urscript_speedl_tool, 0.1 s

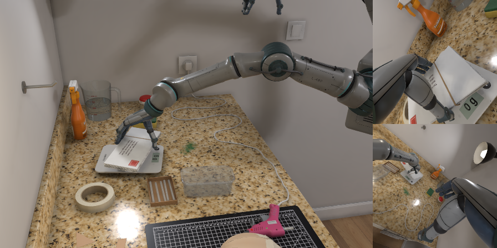R 258 286 1330, 0 100 0, -99 0 -12, 93, tips 15 -10 122, 21 103 119, 4 105 123, -13 105 119, -28 101 98. L -167 673 1111, -7 98 -16, 95 2 -30, 93, tips 17 17 120, 22 -109 117, 4 -107 122, -12 -107 118, -28 -97 101. Camera 756, 0 48 88, 100 0 0

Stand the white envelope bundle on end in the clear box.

speedl(in_tool([0.000, 0.000, 0.000, 0.00, 0.00, 0.00]), a=5) # right
rq_move(0) # right
set_thumb([0.000, 0.000, 0.000]) # right
set_index([0.000, 0.000, 0.000]) # right
set_middle([0.000, 0.000, 0.000]) # right
set_ring([0.000, 0.000, 0.000]) # right
set_little([0.000, 0.000, 0.000]) # right
speedl(in_tool([-0.078, 0.169, -0.106, 0.07, 0.64, 0.25]), a=5) # left
rq_move(0) # left
set_thumb([-0.011, 0.001, 0.001]) # left
set_index([0.000, 0.000, 0.000]) # left
set_middle([0.000, 0.000, 0.000]) # left
set_ring([0.000, -0.015, -0.001]) # left
set_little([0.000, 0.000, 0.000]) # left
